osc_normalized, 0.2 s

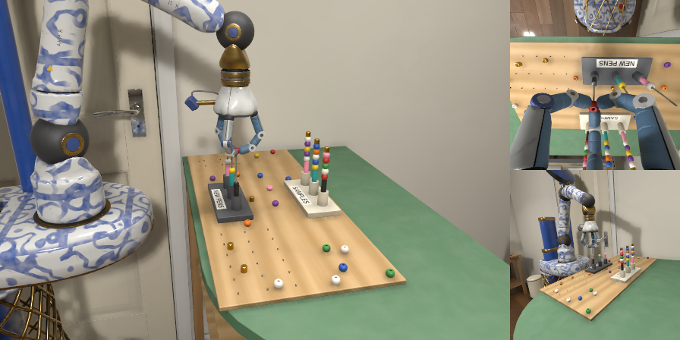R 420 -68 154, -1 -1 -100, 49 87 -1, 10, tips 0 -14 132, 10 5 132, -12 6 132. Base. Camera 275 -876 446, 21 90 -37, 97 -22 1

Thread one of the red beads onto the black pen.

[0.001, 0.002, -0.139, 0.000, 0.000, 0.000, 1.00, 0.000, 0.000, 0.000, 0.000, 0.000, 0.000, 0.000, 0.000, 0.000, 0.000, 0.000, 0.000]
